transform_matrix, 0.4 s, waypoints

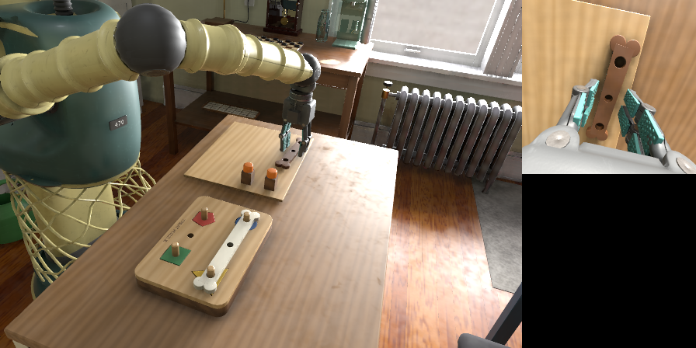R 622 286 36, 0 0 -100, 99 11 0, 46. Camera 1048 -632 597, -42 72 -55, 84 54 6
matrix: -0.108 0.994 -0.001 0.622 0.994 0.108 -0.005 0.286 -0.005 -0.001 -1.000 0.036; gripper: 0.046

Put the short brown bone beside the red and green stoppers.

matrix: -0.108 0.994 0.003 0.622 0.994 0.108 -0.002 0.286 -0.002 0.003 -1.000 0.031
